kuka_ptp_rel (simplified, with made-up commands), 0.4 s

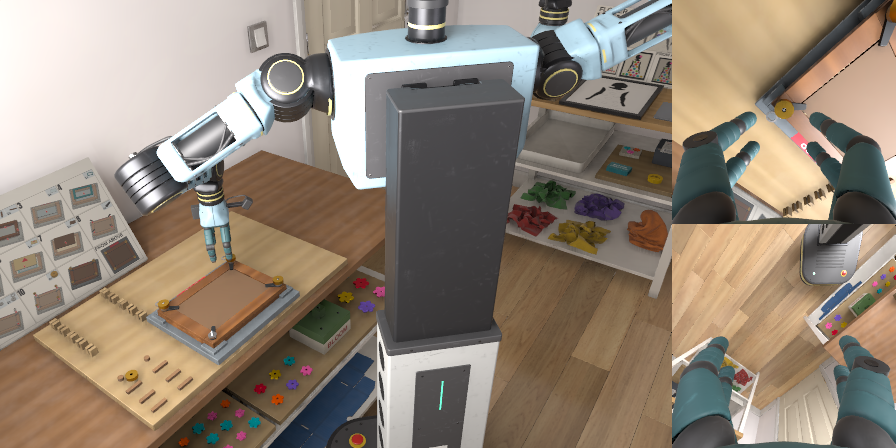R joints 19 115 -13 126 -66 83 118, 341 -369 425, 0 0 -100, 0 100 0, 112, tips 19 -66 131, 19 66 131, -19 66 131, -19 -66 131. L joints -42 61 11 114 54 -70 19, 281 419 104, 0 0 -100, -100 -5 0, 54, tips 19 34 131, 19 -37 131, -19 -36 131, -19 34 131. Torso joints 831. Base. Camera -881 272 904, 83 -10 -55, -14 -99 -4

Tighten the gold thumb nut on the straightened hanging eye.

L: PTP_REL {A1 0.03, A2 -0.03, A3 -0.09, A4 -0.04, A5 -0.06, A6 -0.01, A7 0.20}
L: GRIP(33.6)
L: SET_thumb({thumb_x 0.0, thumb_y -5.4, thumb_z -0.4})
L: SET_index({index_x 0.0, index_y 6.2, index_z 0.0})
L: SET_middle({middle_x 0.0, middle_y 6.1, middle_z -0.4})
L: SET_ring({ring_x 0.0, ring_y -5.2, ring_z -0.4})
